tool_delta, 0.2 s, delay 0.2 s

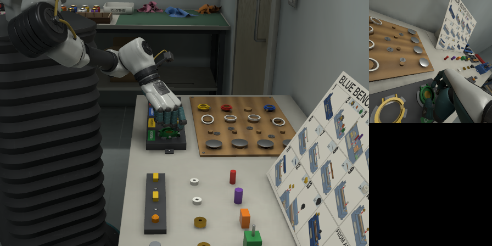R -32 519 1166, 2 100 4, 72 1 -70, 17, tips 17 24 107, 17 69 108, 6 44 69, -10 41 61, -21 40 55. Base. Camera 551, 1 39 92, 100 -2 0

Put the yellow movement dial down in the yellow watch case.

R545484493501498460501t500500500i500500500m500500505r500500503l500500503 B500500500
